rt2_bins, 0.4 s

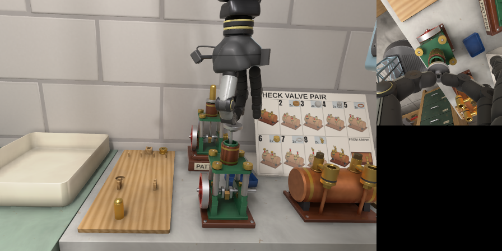R 438 365 242, 3 -5 -100, 98 -17 4, 6, tips 0 -17 158, 30 97 176, 0 13 160, -30 95 176. Base. Camera -63 310 376, 91 29 -29, 32 -95 4

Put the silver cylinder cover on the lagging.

0 129 128 127 126 130 129 255 128 128 128 128 128 128 128 128 128 128 128 128 128 128 128
